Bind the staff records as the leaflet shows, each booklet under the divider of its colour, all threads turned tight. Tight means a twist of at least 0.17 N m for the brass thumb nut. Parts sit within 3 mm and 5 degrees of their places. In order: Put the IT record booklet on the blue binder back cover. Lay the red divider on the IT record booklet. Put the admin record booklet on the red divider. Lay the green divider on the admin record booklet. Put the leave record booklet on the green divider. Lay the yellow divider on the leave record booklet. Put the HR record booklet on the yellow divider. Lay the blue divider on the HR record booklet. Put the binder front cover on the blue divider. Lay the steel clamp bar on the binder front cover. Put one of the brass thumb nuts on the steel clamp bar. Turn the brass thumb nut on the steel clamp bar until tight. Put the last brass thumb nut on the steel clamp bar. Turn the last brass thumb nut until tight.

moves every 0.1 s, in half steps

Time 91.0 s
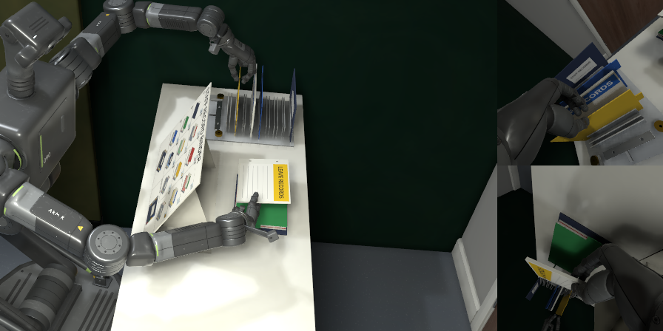C543 R536822564526491596503600508001t515536624i525551625m507552624r490543556l478542551e447792488 L523804681500600507400500503008t515464624i524442625m506442625r490460566l479461559e425768705

R498512504501502514500 L498524517
R496514505501502512500 L498522507
R497512502500502507500 L496514501
hold
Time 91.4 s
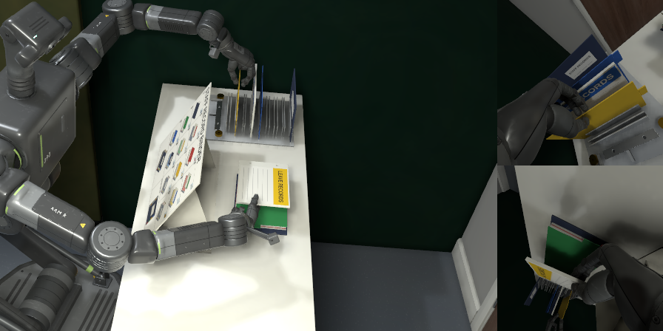C543 R536825565528493596496600508001t515536624i525551625m507552624r490543556l478542551e448792491 L523808683500600507400500502008t515464624i524442625m506442625r490460566l479461559e424770705

hold
hold
hold
R497498500
hold
